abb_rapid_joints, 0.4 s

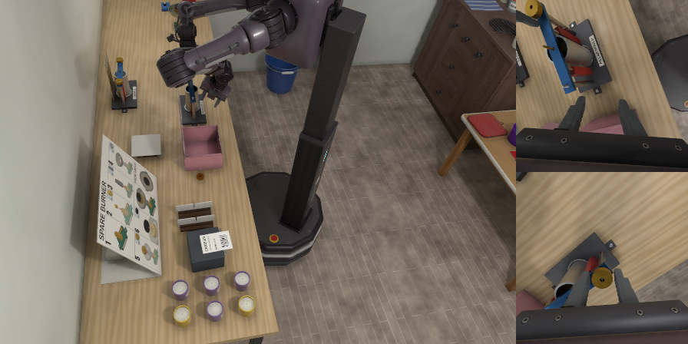R joints 55 -3 -62 45 -80 -44 120, 512 33 950, 0 0 -100, 9 -100 0, 36. L joints 69 55 -120 127 -32 -50 -123, 331 149 963, 36 -11 -93, -92 -20 -33, 50. Torso joints 928. Base. Camera -377 1257 2105, 24 -59 -77, -88 -47 9
T_ROB_R: MoveAbsJ [54.6,-3.4,-62.1,44.6,-79.9,-44.3,119.8], vmax, fine, tool0;
T_ROB_R: g_MoveTo 36.1;
T_ROB_L: MoveAbsJ [69.1,55.3,-119.6,126.9,-32.2,-50.5,-123.0], vmax, fine, tool0;
T_ROB_L: g_MoveTo 49.6;
Set_torso [928.1];
Set_base [0.0,0.0,0.0];

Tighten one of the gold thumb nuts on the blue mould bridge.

T_ROB_R: MoveAbsJ [58.5,-2.5,-71.4,45.8,-78.8,-35.2,76.1], vmax, fine, tool0;
T_ROB_L: MoveAbsJ [69.1,55.3,-119.6,126.9,-32.1,-50.5,-123.0], vmax, fine, tool0;
Set_base [-0.1,0.0,0.0];
